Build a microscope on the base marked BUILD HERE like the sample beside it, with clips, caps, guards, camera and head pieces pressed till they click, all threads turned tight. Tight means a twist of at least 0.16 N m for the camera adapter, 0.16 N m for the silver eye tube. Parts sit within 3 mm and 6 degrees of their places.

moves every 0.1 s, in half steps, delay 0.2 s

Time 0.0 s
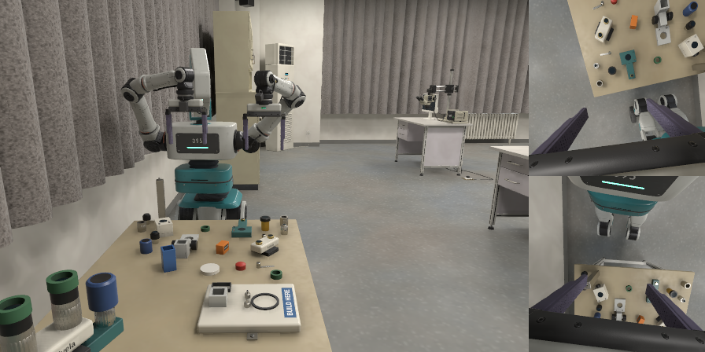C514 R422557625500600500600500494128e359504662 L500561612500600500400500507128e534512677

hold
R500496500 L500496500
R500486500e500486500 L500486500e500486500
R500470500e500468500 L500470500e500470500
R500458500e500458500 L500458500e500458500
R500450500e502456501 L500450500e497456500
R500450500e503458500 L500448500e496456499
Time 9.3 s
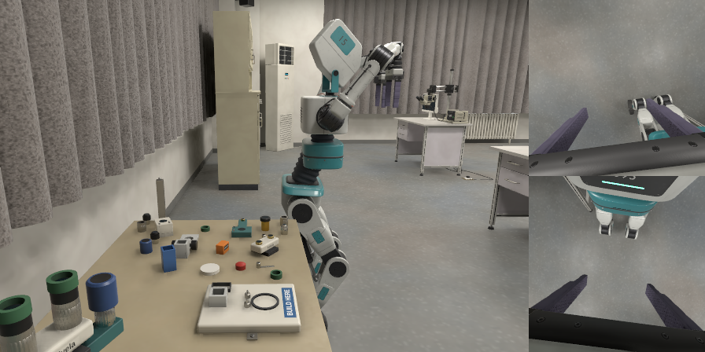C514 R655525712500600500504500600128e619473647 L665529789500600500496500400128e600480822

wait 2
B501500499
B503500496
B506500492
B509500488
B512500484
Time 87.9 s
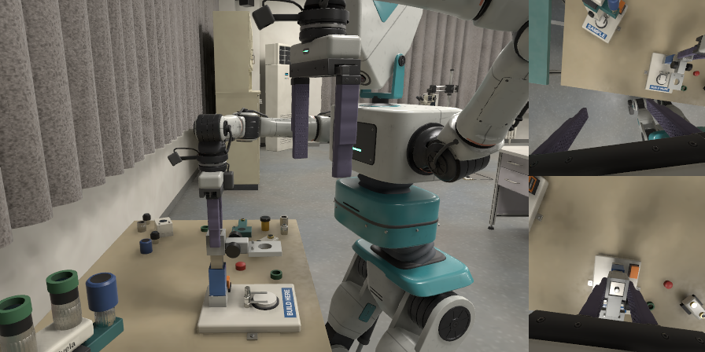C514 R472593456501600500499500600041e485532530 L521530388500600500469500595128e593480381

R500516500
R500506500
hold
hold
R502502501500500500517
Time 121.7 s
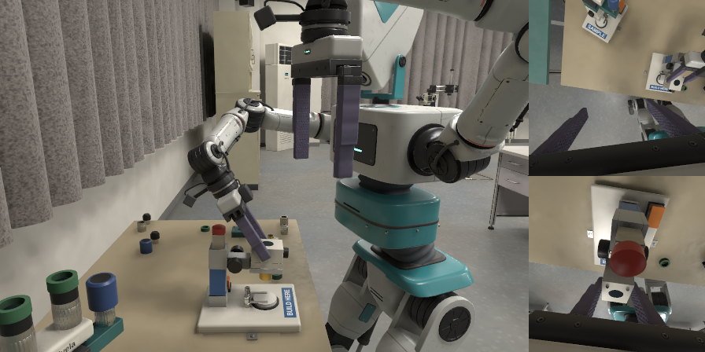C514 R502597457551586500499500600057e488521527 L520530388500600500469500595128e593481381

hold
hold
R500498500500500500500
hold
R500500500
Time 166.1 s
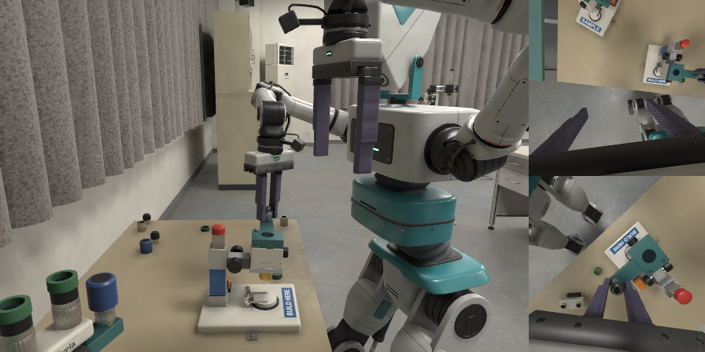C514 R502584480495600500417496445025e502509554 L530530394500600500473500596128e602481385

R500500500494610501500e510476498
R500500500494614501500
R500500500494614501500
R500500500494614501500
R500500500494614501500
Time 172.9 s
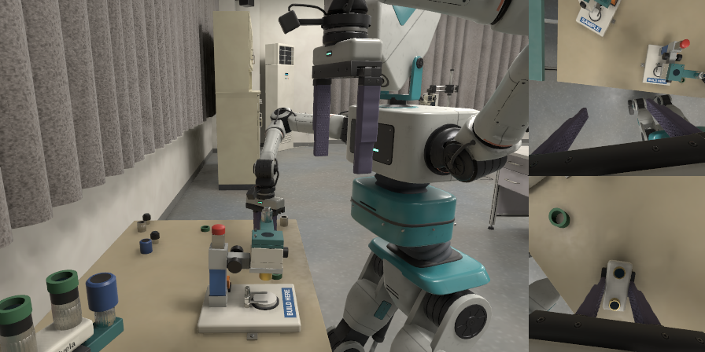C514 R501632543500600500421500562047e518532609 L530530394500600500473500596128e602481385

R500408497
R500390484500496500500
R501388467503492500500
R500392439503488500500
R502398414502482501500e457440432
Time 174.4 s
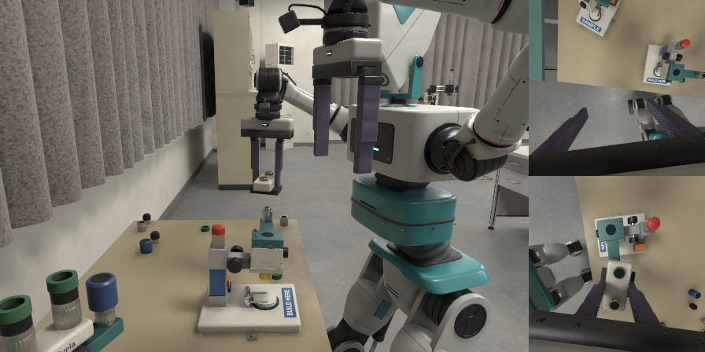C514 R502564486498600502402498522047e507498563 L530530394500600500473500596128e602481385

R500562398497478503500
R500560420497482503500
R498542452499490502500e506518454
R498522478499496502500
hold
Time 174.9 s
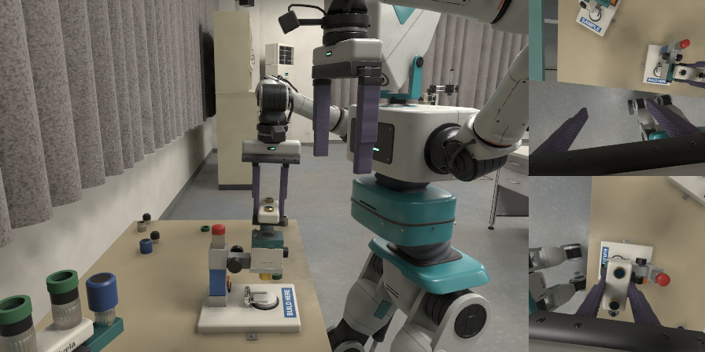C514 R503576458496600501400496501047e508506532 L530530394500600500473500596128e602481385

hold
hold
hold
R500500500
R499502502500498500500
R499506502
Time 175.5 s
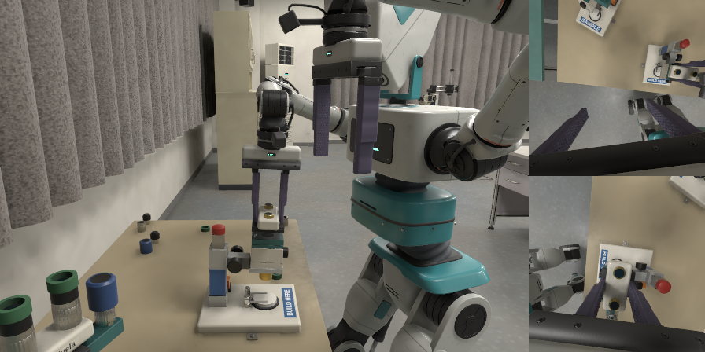C514 R503577457495600500400495500047e508506531 L530530394500600500473500596128e602481385

R500506503
R500506503
R500508500500498500500
R500508500
R500508500
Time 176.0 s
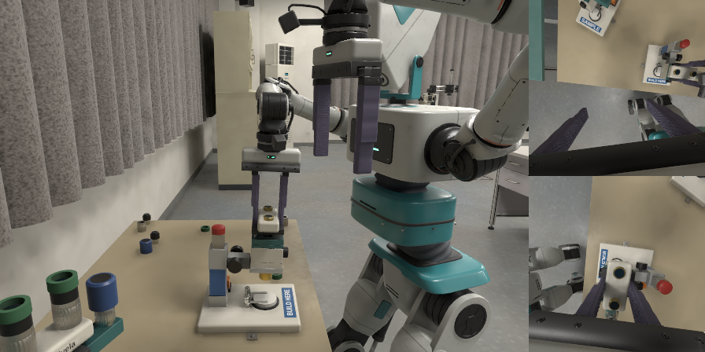C514 R502579457495600500400495499047e507506532 L530530394500600500473500596128e602481385

R500506500
R499504502
hold
hold
hold
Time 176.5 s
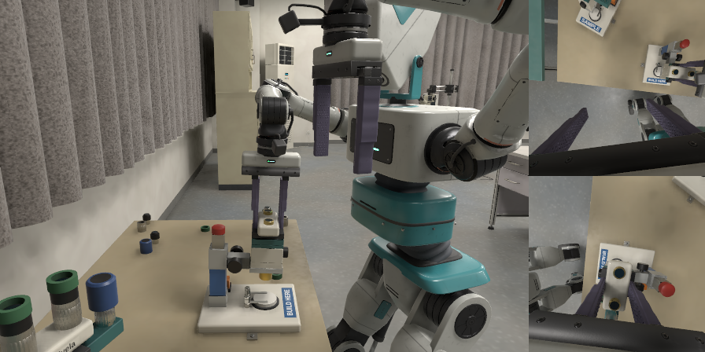C514 R502581457496600500400496498047e507508532 L530530394500600500473500596128e602481385

R500500500
R500504500
R500508500
R497512500
R497516500
R497520500503500500500
R497524500
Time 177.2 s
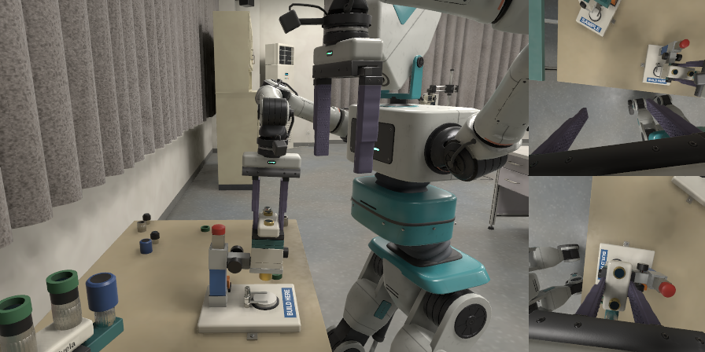C514 R502582457495600500400495499047e507508532 L530530395500600500473500596128e602481385

R496528502
R496532502
R496536502
R493540502
R493544502
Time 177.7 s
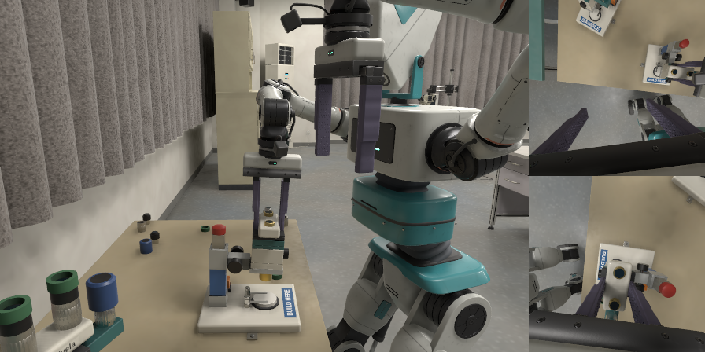C514 R503582457495600500400495499047e507508531 L530530395500600500473500596128e602481385

R496502499500500500500
R494502501501500498500
hold
L502498501
R497504500
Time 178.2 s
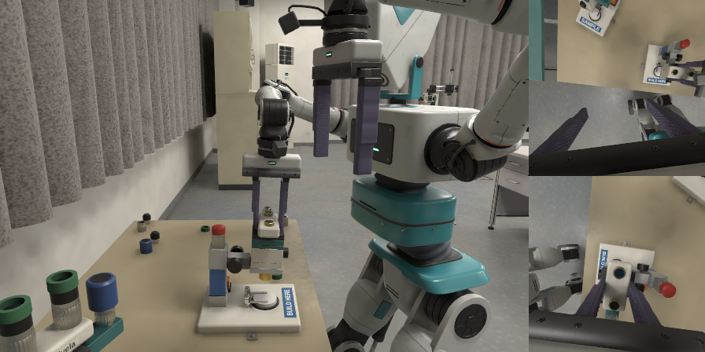C514 R503582457495600500400495499047e507508532 L530530394500600500473500596128e602481385

hold
R500500500500500500500
hold
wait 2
R500498500
hold
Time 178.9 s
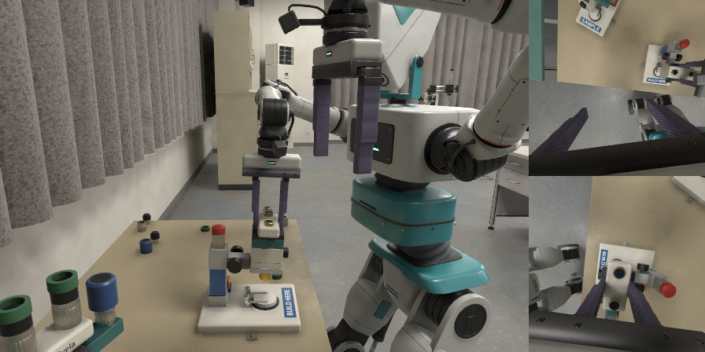C514 R502582457495600500400495499047e506508532 L530530394500600500473500596128e602481385

hold
hold
hold
R500500500500500500517
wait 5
R500498500
R499490502
R495472503503500500500
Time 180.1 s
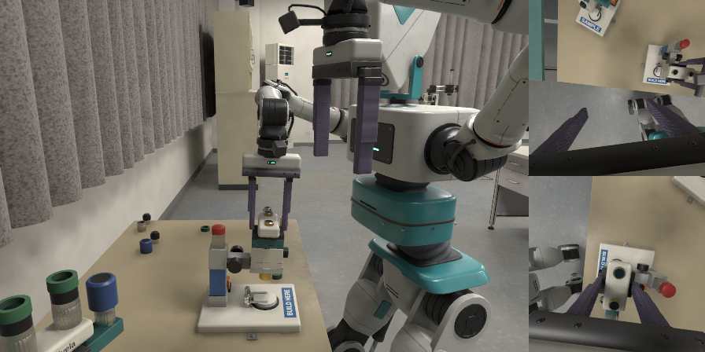C514 R502582457495600500400495499064e506508532 L530530394500600500473500596128e602481385

R487444510503496500500
R474434523506490499500
R452444544508484499500
R430464562510476500500
R414484575514470501500
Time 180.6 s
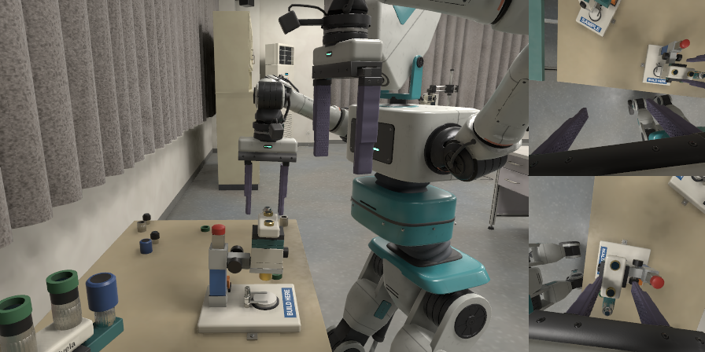C514 R498570461496600503400496493064e508504535 L530530394500600500473500596128e602481385

R406496581516468503500
R404500582515468504500
R402502583515468504500
R404504582516466505500
R405512580515466507500
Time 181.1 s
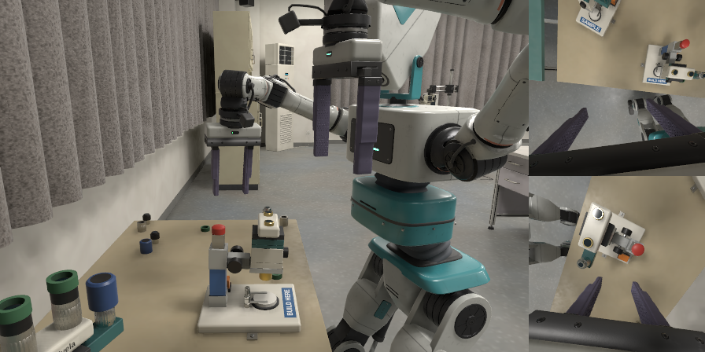C514 R476566480492599512405497468064e505505543 L530530394500600500473500596128e602481385

R406530578514468508500
R409550575512470507500
R414566569512470507500e489528530
R416572566511472509500
R419574563510472510500
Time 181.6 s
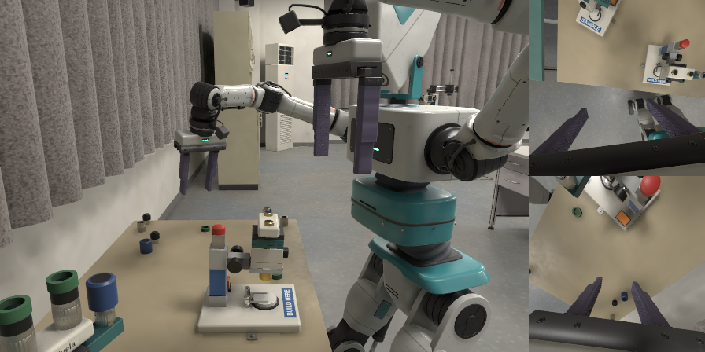C514 R450573502482596521420498440064e502510551 L530530395500600500473500596128e602481385

R420574564508472509500
R419574566508474509500
R419574563508474509500
R417576562508472512500
R417576562507472513500
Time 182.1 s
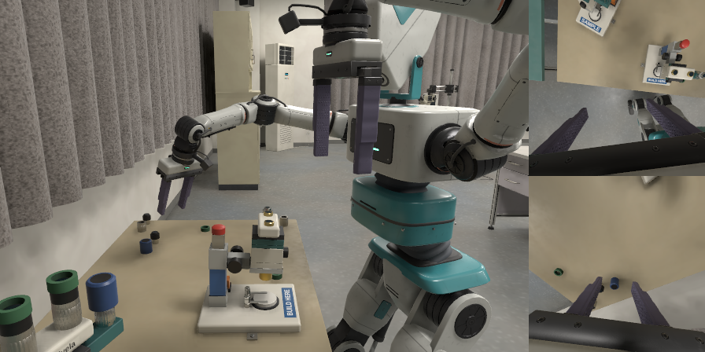C514 R427593520469592524438499421064e499521559 L530530395500600500473500596128e602481385

R419574563506472512500
R425568555504474511500
R435558545504478508500
R454540532502484507500
R473522514501492506500
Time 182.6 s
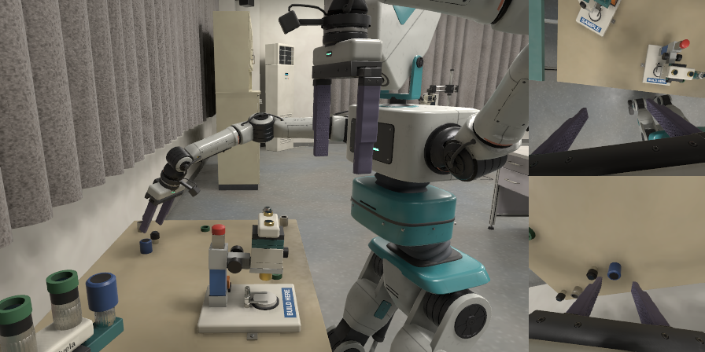C514 R404616539454587519462501407064e498539561 L530530395500600500473500596128e602481385

R488508506
R496502499
hold
hold
hold
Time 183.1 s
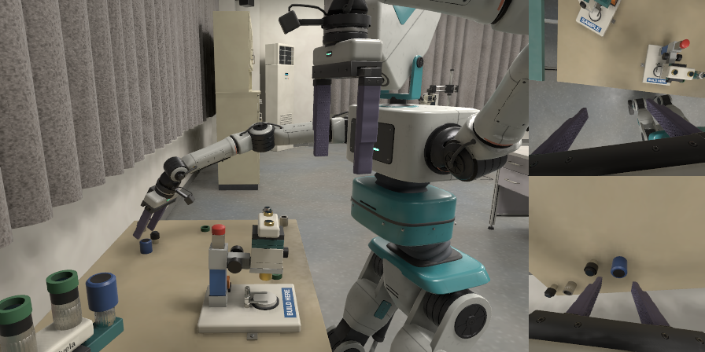C514 R398620543450585517467500405064e498542560 L530530394500600500473500596128e602481385

R501512498500498500494
R501528498
R500544500499500502500
R500552500
R501542498
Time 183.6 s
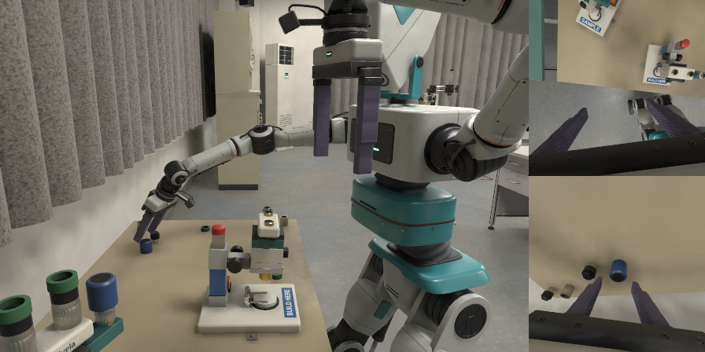C514 R398626542450585517468500405064e498545559 L530530394500600500473500596128e602481385

R501524498
hold
hold
hold
R499500502502500501460
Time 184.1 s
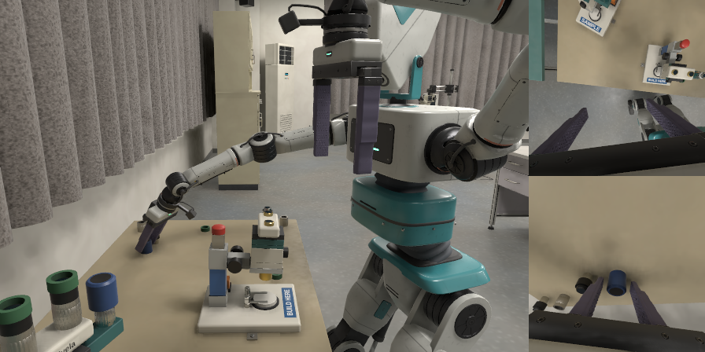C514 R399632542450585517468500405058e499550556 L530530394500600500473500596128e602481385

R499500502502500501460
R500500500500500500460
hold
R500500500500500500461
hold
hold
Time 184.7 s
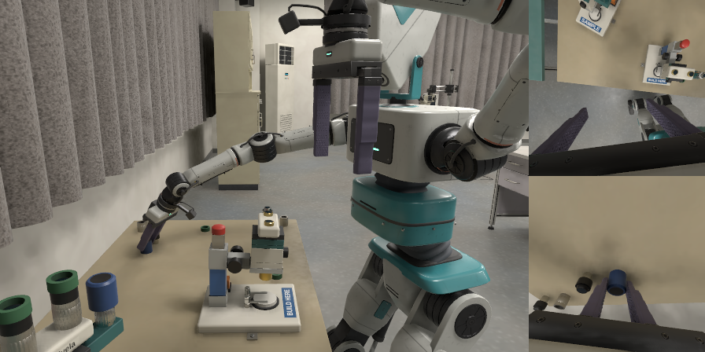C514 R398632542449584517468500405038e499550556 L530530394500600500473500596128e602481385

hold
R504494498
R511484493
R525462484500502500500
R545440472
R562424465498504499500
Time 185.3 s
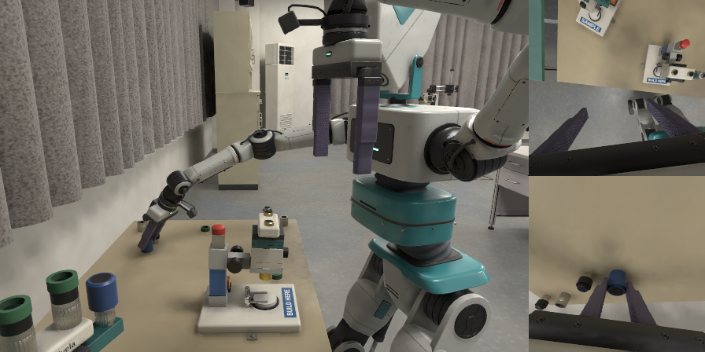C514 R401628540449584517468500405038e498544561 L530530394500600500473500596128e602481385

R575416458498504499500
R584412450500504500500e507422526
R588410448500506500500
R590410449
R589410446501504498500
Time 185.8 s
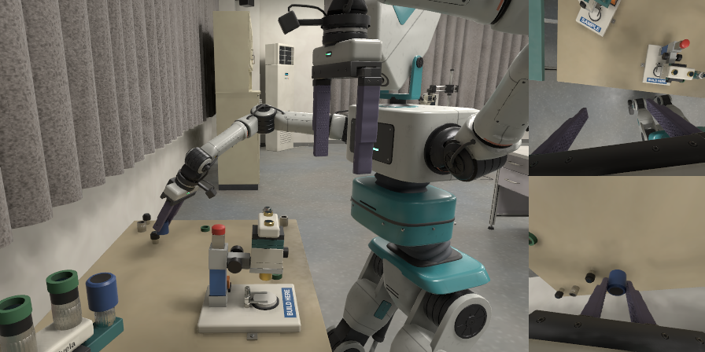C514 R419608530449584518465499406038e499528571 L530530395500600500473500596128e602481385

R589410446500506500500
R588410445500506500500
R588412445500506500500
R591412445
R593416442500504500500
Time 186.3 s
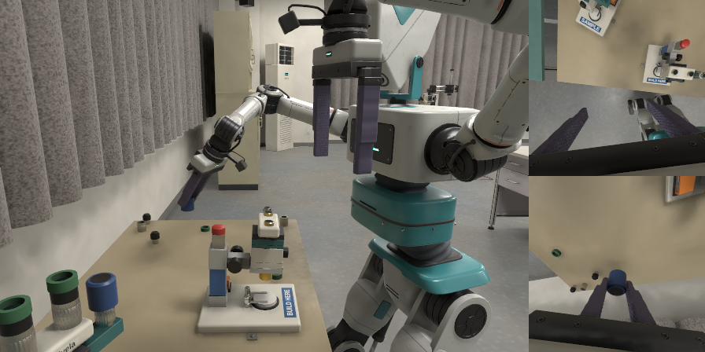C514 R446581514449583521460498408038e504509570 L530530394500600500473500596128e602481385

R600432439500506500500
R607450434500506500500e516454439
R611472433500506500500e516462429
R613490429500506500500e516474420
R611500433500506500500e519482415
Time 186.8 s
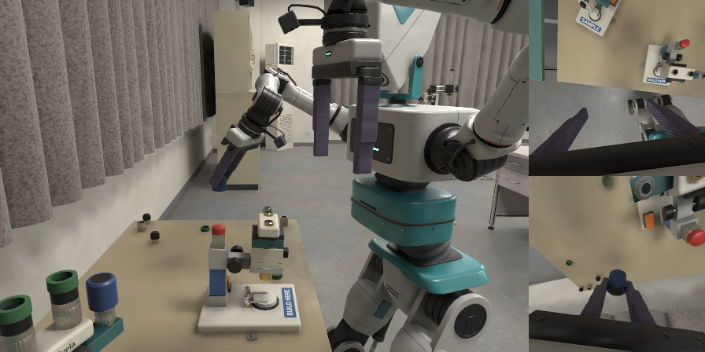C514 R471565499449583523456497410038e507498560 L530530395500600500473500596128e602481385

R605504436
R589514446498504499500
R567522461
R540524476500502500500
R517518488
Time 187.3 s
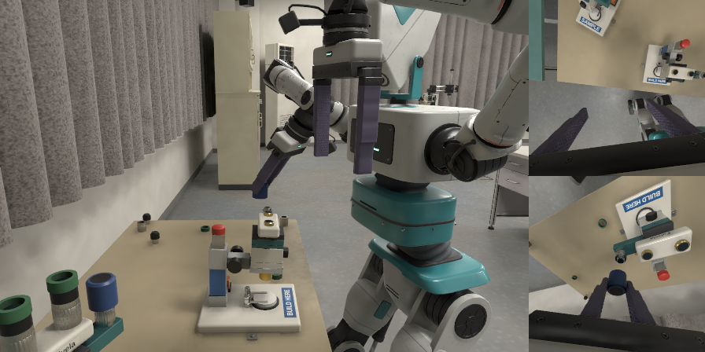C514 R499567482449582525452497412038e513494535 L530530394500600500473500596128e602481385

R505510497
hold
R500500500
hold
hold
R498504499500500497500
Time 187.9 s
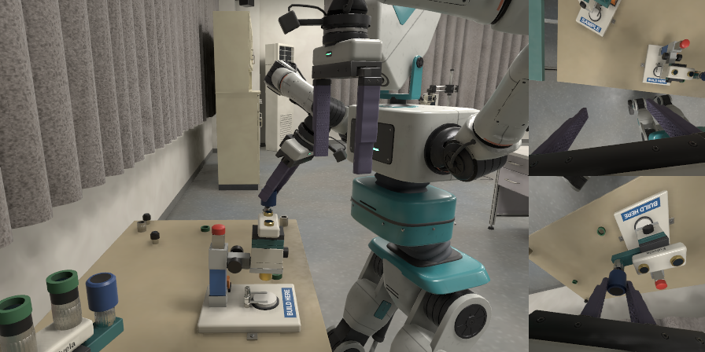C514 R502569480449582525452497413038e513495532 L530530394500600500473500596128e602481385

R498510499
R497512500
R498510499
R500510500
R500512500
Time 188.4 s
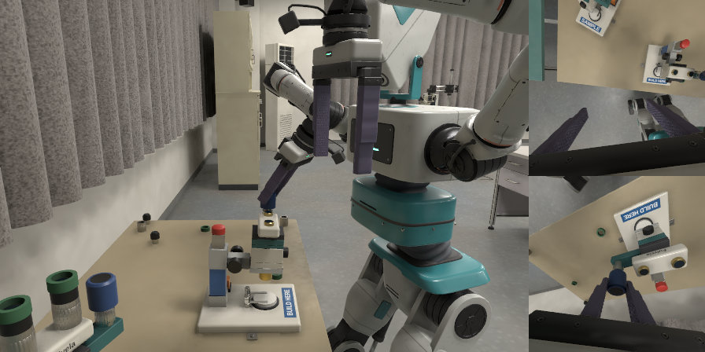C514 R501572480450583525452497413038e512496532 L530530394500600500473500596128e602481385

R500512500
R500510500
R500514500
R500518497
R498520499
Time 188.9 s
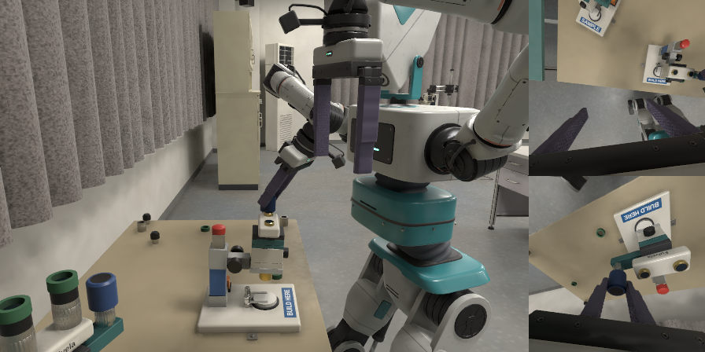C514 R501574480449582525451497413038e512497531 L530530395500600500473500596128e602481385

R497524497
R497528497
R498502499500500500500
R497500497500500497500
R497504497
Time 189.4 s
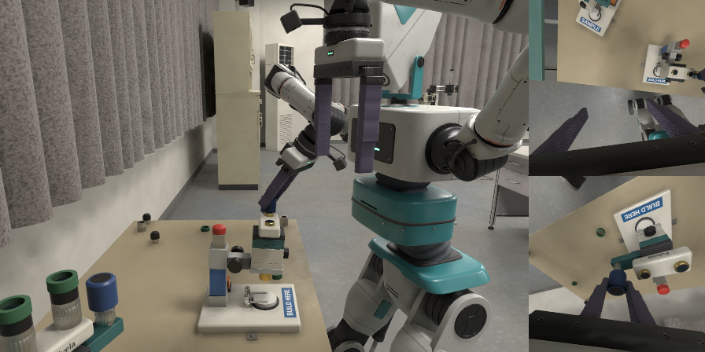C514 R502574481449582526451497413038e512497531 L530530395500600500473500596128e602481385

hold
hold
hold
R498500499500500500500
hold
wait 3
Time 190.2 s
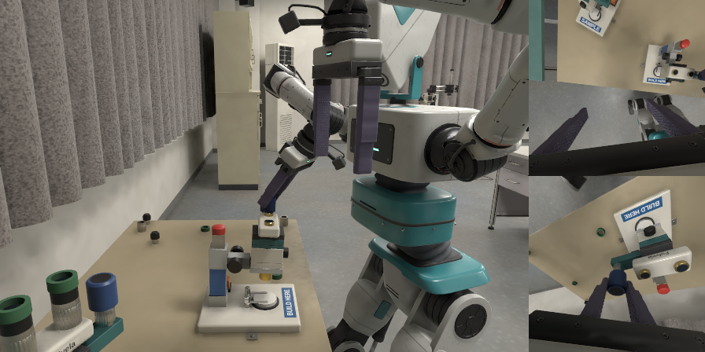C514 R501574480449582526451497413038e512497531 L530530394500600500473500596128e602481385

R500500500
hold
hold
hold
R500500500500500500518
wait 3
R500498500
R500490497500500497500
R500476500498500496500
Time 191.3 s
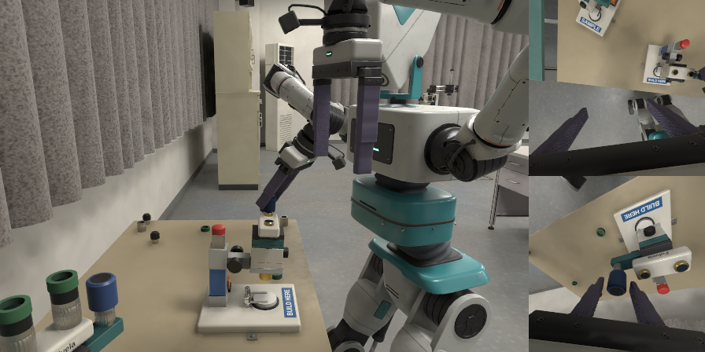C514 R501574480449582526451497413056e512497531 L530530394500600500473500596128e602481385

R497450510e516462528
R490434528498498496500e520448549
R485440557496496492500e503462582
R478462585496496489500e488486614
R473484607494496488500e486506632
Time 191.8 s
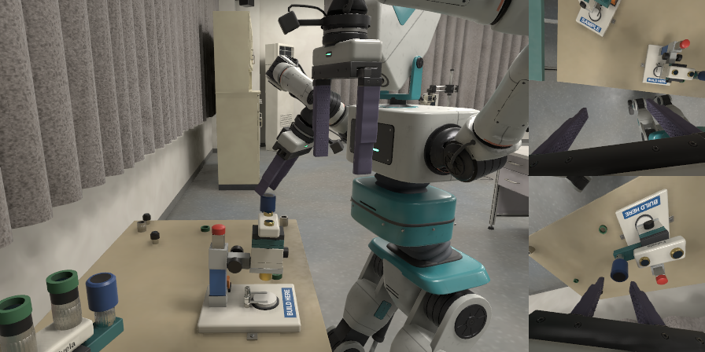C514 R500564483451584525452497413056e515490537 L530530394500600500473500596128e602481385

R478498616494496485500e491520645
R484502618494496485500e503532646
R489510619496496486500e517542642
R496528617496496486500e526554637
R501546614497496485500e532566626 L500500500
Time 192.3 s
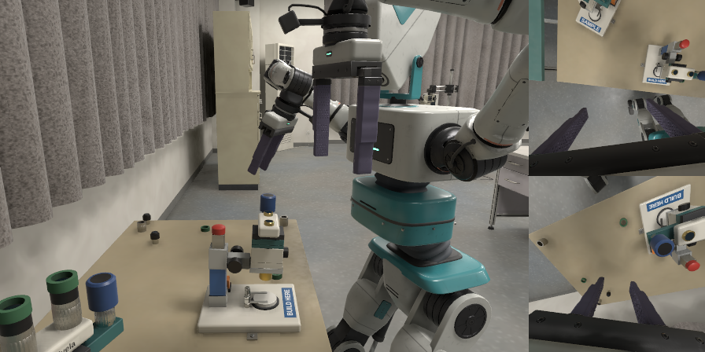C514 R495559511461591517456497410056e513492575 L530530394500600500473500596128e602481385

R506564607497496485500e541576615
R510576603496496486500e553582607
R515580599497498487500
R519580598497498487500
R523578596497496487500
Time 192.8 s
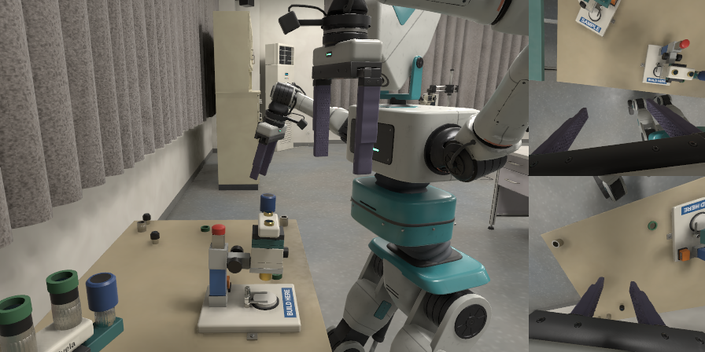C514 R495573542473596510460498408056e524512610 L530530394500600500473500596128e602481385

R528578597497496487500
R532578598497496487500
R534576594497496487500
R538576593497496487500
R543576594497496487500e614550512
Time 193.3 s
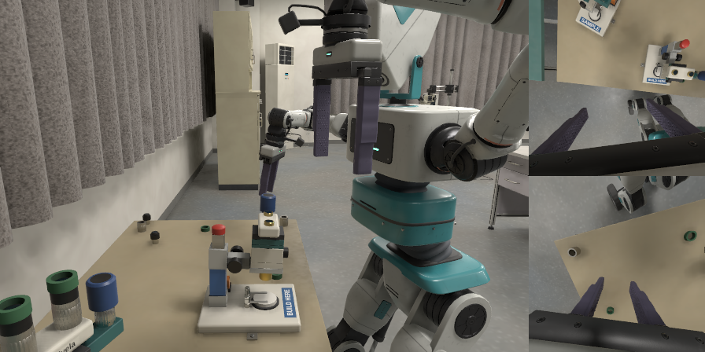C514 R503597571485599505464499407056e557539631 L530530395500600500473500596128e602481385

R547576592497496487500e610540504
R548570587497496487500e593526496
R544560574498498490500e573514492
R535546556501498493500e549508493
R522528533501498496500
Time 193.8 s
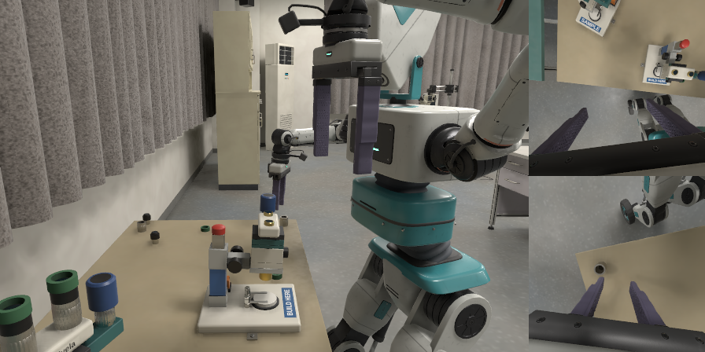C514 R516617596497600500467499406056e585548632 L530530395500600500473500596128e602481385

R509512515
hold
hold
hold
hold
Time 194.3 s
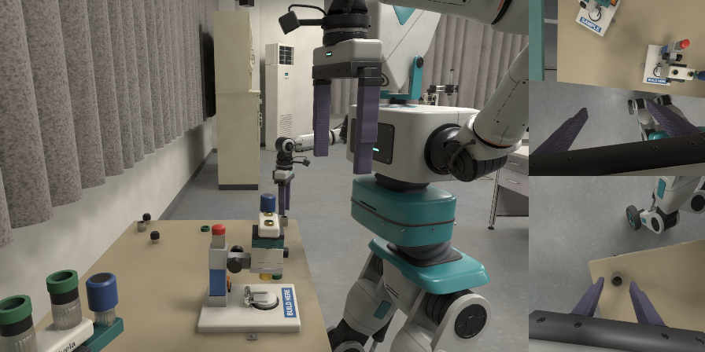C514 R520623602500600500468500405056e589549631 L530530394500600500473500596128e602481385

R500512500500500500494
R500526500
R500542500
R498550499e489502501
R500538500
R500520500500500500500
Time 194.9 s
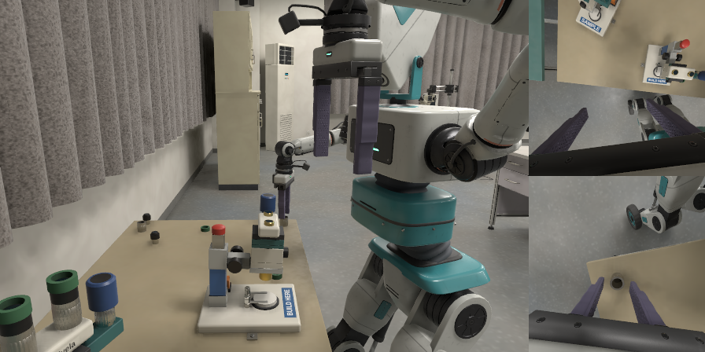C514 R520630602500600500468500405050e587548632 L530530394500600500473500596128e602481385

R500508500
hold
hold
R500500500500500500460
R500500500500500500460
R500500500500500500460
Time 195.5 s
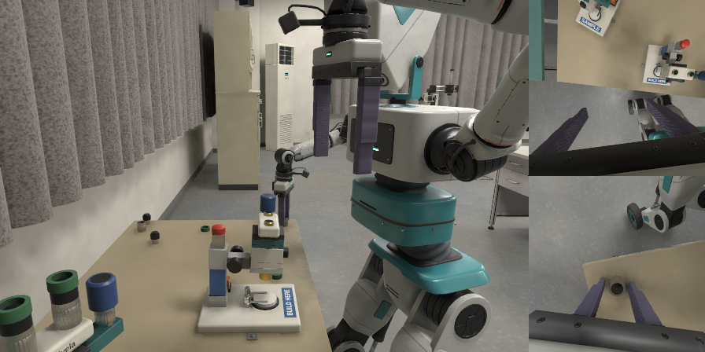C514 R520634602500600500468500405050e586548632 L530530394500600500473500596128e602481385

R500500500500500500463
hold
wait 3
R500498497
R499490492500498500500
R499476482500496500500
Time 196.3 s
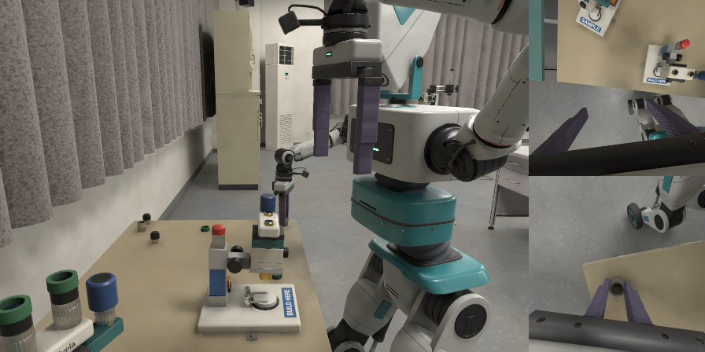C514 R520634602500600500468500405030e586548632 L530530394500600500473500596128e602481385

R495448455500488500500
R492424430500482500500e465496505
R492414414500478500500e441494504
R491414406500474500500e418482503
R489416402501474498500e396470501
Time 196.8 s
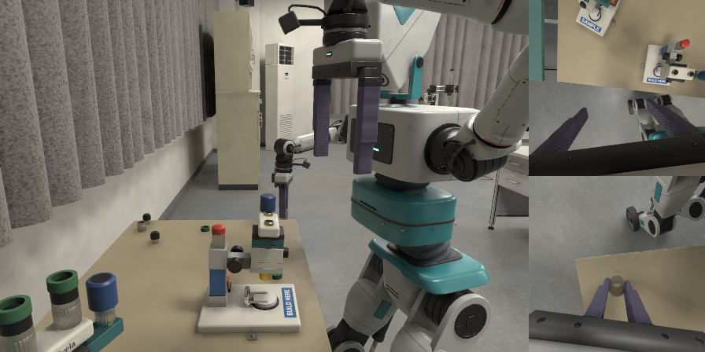C514 R518618588499600501480500402030e578546633 L530530394500600500473500596128e602481385

R489416402500474500500
R489414402500474500500
R489416402500474500500
R488416400498476499500
R489414399498476499500
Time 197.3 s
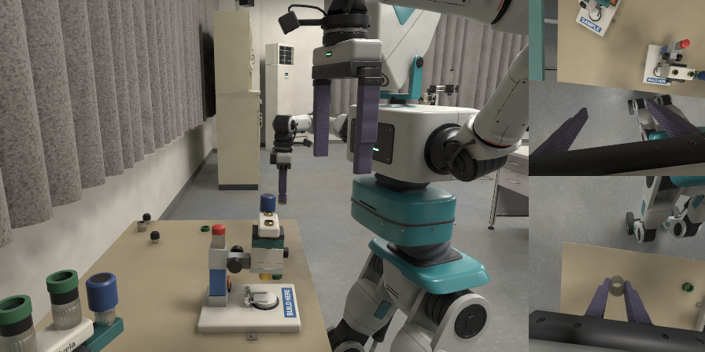C514 R516597564499600502503502400030e553537630 L530530395500600500473500596128e602481385

R489414399498474499500e409412424
R489416399497474500500e427412415
R489416399499474502500e438420411
R487420398499474502500e447428406
R488432390498472499500e453438398
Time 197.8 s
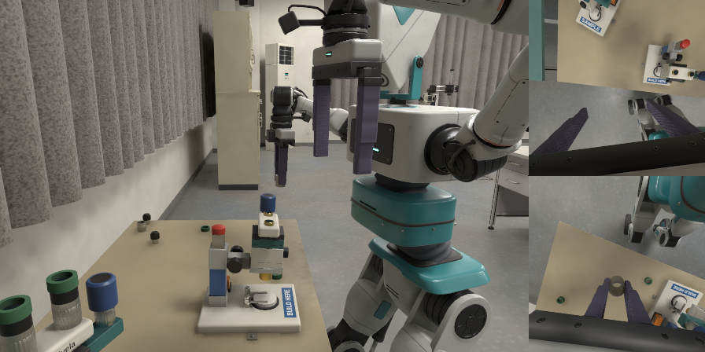C514 R512571534498600503529503404030e522509606 L530530394500600500473500596128e602481385

R487448382497470500500e458450389
R485472378499468502500e462464385
R487490376499468502500e467478381
R486500373499468502500e473490381
R485502375497466503500e481496380
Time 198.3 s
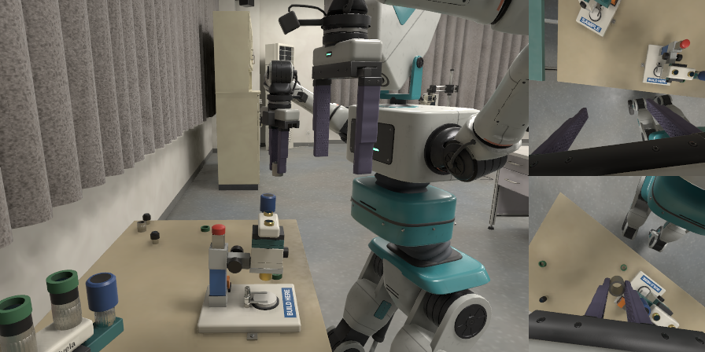C514 R509559501498600502555503417030e511496575 L530530394500600500473500596128e602481385

R485502375497466503500e490502382
R483504374497468503500e500510382
R484512377497468503500e506518384
R483524384497470503500e511526391
R487538405497476503500
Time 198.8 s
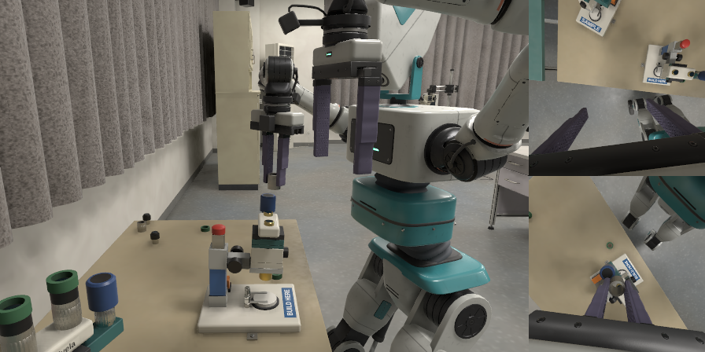C514 R506560470496600501577504436030e508497547 L530530394500600500473500596128e602481385

R488546429497480503500
R490536456497488503500
R493522479499496502500
R497510495499498502500
hold
